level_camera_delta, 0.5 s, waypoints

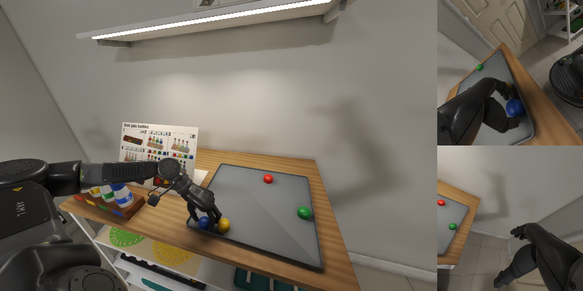R 374 103 113, 0 100 0, 64 0 77, 96, tips 15 -12 123, 21 106 124, 4 106 125, -13 107 122, -28 104 102. L -84 483 346, 1 100 0, -95 1 32, 43, tips 15 -17 124, 24 -74 125, 6 -76 124, -9 -40 60, -21 -40 54. Base. Camera 511, -4 49 87, 100 7 0

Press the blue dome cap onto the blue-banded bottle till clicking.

R500500500t500500500 L499505499500500502483t500489500i500511500m500508501r499500507l500500505 B500500500
